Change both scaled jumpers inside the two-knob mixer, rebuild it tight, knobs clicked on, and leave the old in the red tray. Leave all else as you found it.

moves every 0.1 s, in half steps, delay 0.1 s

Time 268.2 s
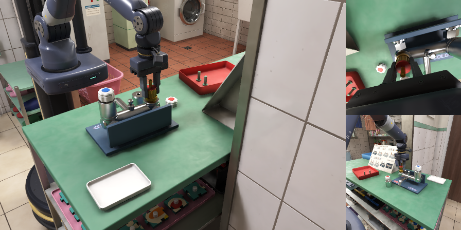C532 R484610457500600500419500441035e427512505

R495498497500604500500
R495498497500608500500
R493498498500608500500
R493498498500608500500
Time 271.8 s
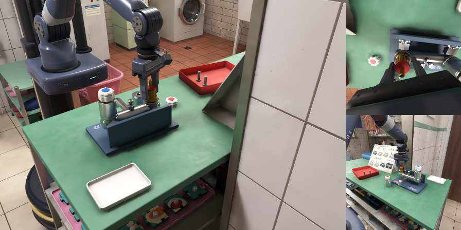C532 R484611456500600500449500414046e427512505

R498498501500456500500
R499498502499416498500
R499498502499396498500
R498498501499394498500
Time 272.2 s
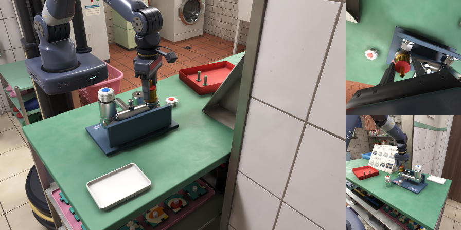C532 R484611456500600500479500402046e427512505

R498498501500396500500
R498498501500394500500
R498498501499394498500
R498498501499394498500
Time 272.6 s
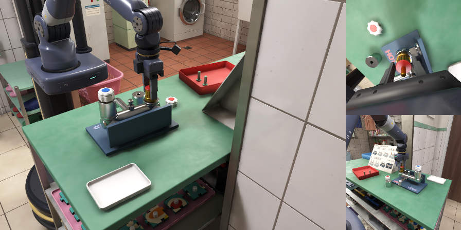C532 R484610456500600500555500416046e427512505

R498498501498396499500
R498498501498394501500
R496498501500394500500
R498498501500394500500
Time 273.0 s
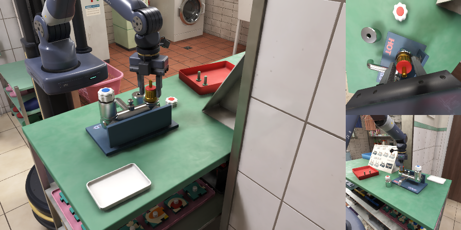C532 R484610456500600499598500480046e427512505

R498498501499394498500
R498498501500394500500
R496498501500394500500
R498500501500394500500
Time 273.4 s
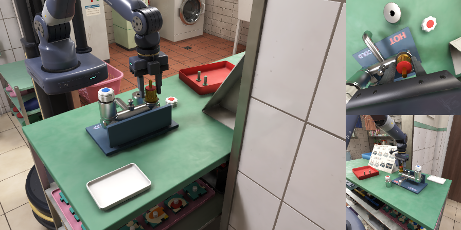C532 R484610456500600500577500563046e427512505

R498500501499394498500
R498498501499394498500
R498498501500396500500
R498498501498396501500
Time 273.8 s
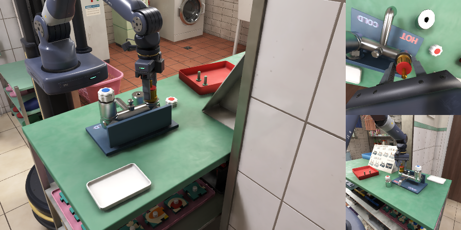C532 R484610456500600500509500600046e427512505

R498498501498394499500
R496498501499394498500
R496498501500394500500
R498498501500394500500
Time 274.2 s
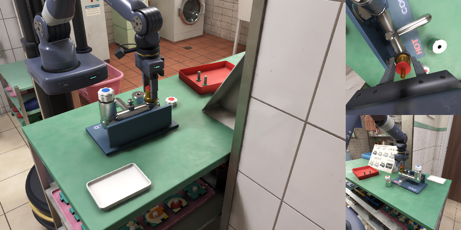C532 R484610456500600500443500582046e427512505

R498498501499394498500
R498500501499396498500
R498498501498396501500
R498498501498394501500
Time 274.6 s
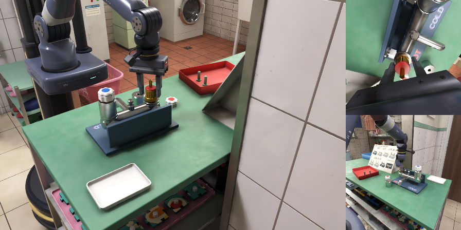C532 R484611456500600500402500517046e427512505

R498498501499396498500
R498498501499402498500
R498498501500438500500
hold
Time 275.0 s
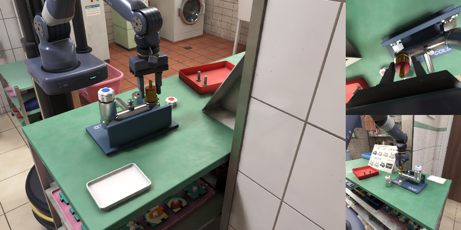C532 R484610456500600500421500439046e427512505

hold
hold
R498498501499500498460
R498498501500500500460
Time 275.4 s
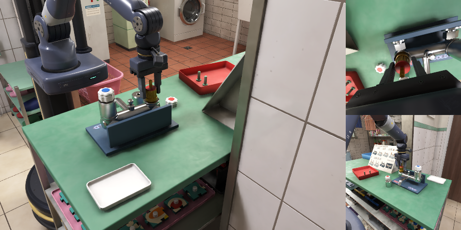C532 R484610456500600500423500436046e427512505

R496498501500500500460
hold
R496498499500524500500
R496498499500566500500
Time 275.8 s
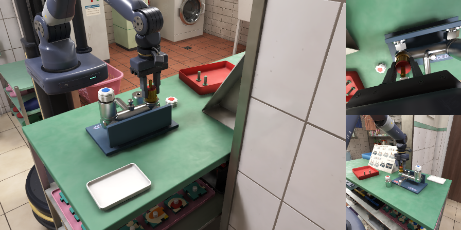C532 R485610456500600500423500436035e427512505

R496498499500596500500
R494498500500606500500
R494498500502606499500
R494498500502606499500
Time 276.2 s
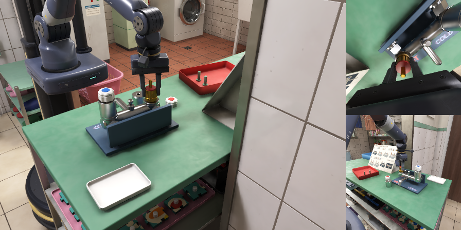C532 R485610456500600500400500492035e427512505

R494498500502608499500
R494498500502608499500
R492498500502608499500
R492498500502608499500
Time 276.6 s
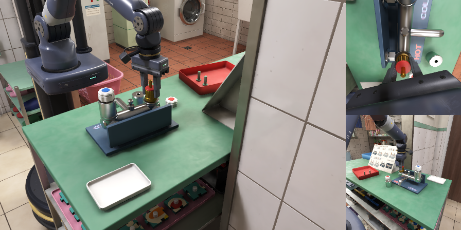C532 R485611456500600499424501565035e427512505

R492498500502608501500
R492498500502608501500
R492498500502608501500
R492498500502608501500
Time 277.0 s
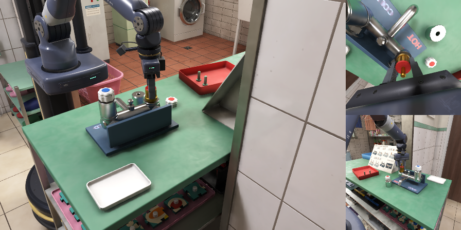C532 R485611456500600499492501600035e427512505

R492498500502608499500
R492498502502608499500
R492498502504606499500
R492498502504606499500
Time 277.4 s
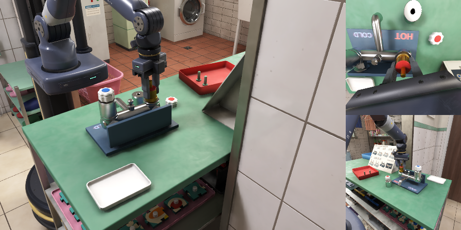C532 R485611456500600499566501575035e428512505

R492498502504608499500
R492498502504608499500
R492498502502606499500
R492498502502606499500
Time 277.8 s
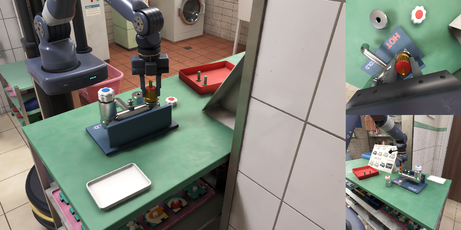C532 R485611456500600499600500506035e428512505

R494498502502606499500
R494498502502608499500
R494498502502608499500
R494498502502606499500
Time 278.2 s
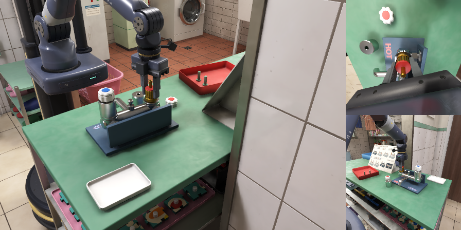C532 R485611456500600499574500433035e428512505

R494498502501606498500
R494498502501606498500
R494498502502608499500
R496498501502608499500
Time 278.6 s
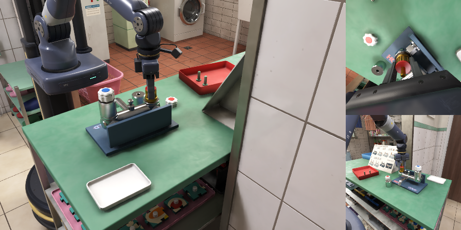C532 R484611456500600499496499400035e427512505

R496498501502586499500
R496498501502542499500
hold
hold
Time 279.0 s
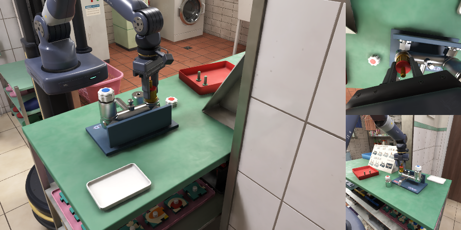C532 R485611456500600499450499414035e428512505

R496498499502500499511
hold
R496498501
hold
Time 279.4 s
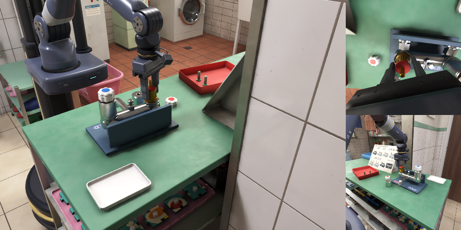C532 R484611456500600500449500414046e427512505

R498498501500494500500
R498498501499458498500
R498500501499418498500
R498498501500398500500
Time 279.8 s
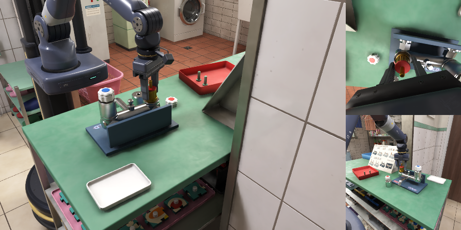C532 R484611456500600500461500408046e427512505

R498498501500396500500
R498498501499394498500
R496498501499396498500
R496498501499396498500
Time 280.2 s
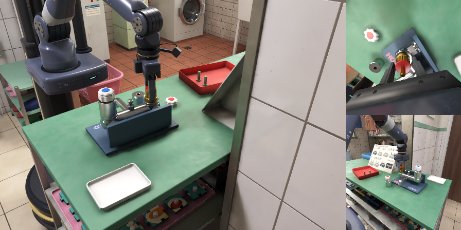C532 R484611456500600500536500407046e427512505

R498498501498398501500
R498498501498396501500
R499500502500396500500
R498500501499396498500
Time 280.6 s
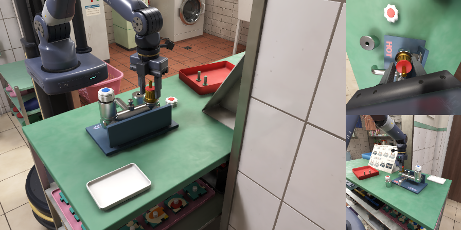C532 R484611456500600500591500459046e427512505

R498498501499396498500
R498498501500396500500
R498498501500396500500
R498498501500396500500
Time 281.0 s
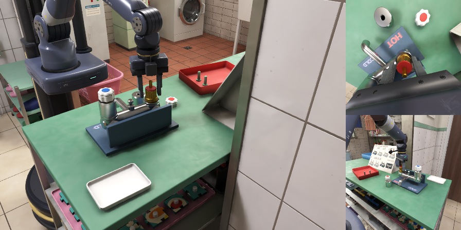C532 R484611456500600500594500535046e427512505

R496498501500396500500
R498498501500396500500
R498498501499396498500
R498498501499396498500
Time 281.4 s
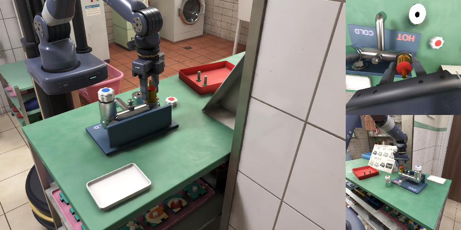C532 R484611456500600500542500591046e427512505

R496498501498396499500
R498498501498396499500
R498498501500396500500
R498500501500396500500
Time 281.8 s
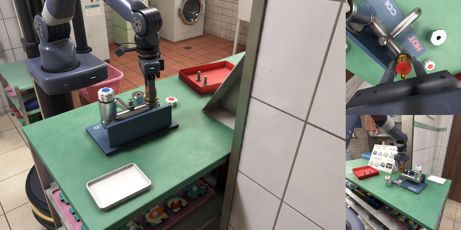C532 R484611456501600500466500594046e427512505

R498500501500396500500
R498498501499396498500
R498498501499396498500
R496498501498396499500
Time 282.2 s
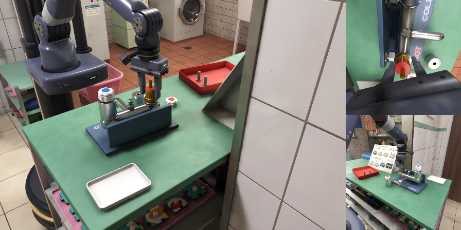C532 R484611456500600500410500543046e427512505

R498498501498404499500
R498498501500440500500
R498498501500478500500
hold
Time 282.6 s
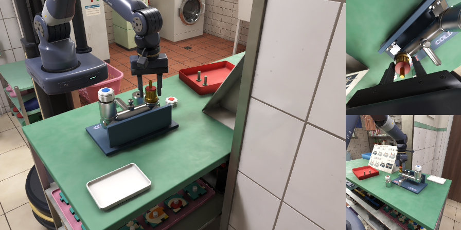C532 R484611456500600500402500478046e427512505

hold
R498498501500502500460
R498498501500500500460
R498500501500500500460
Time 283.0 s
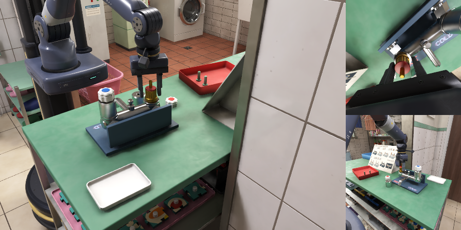C532 R484611456500600500402500478044e427512505

R494500502500500500464
R494500502500508500500
R494500502500544500500
R494500502500584500500
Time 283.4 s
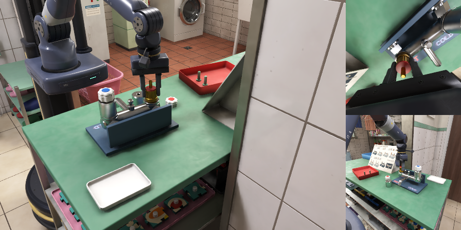C532 R485611456500600500402500480035e428512505

R494500502502604501500
R494500502502608501500
R494500500502608501500
R494500500501608502500
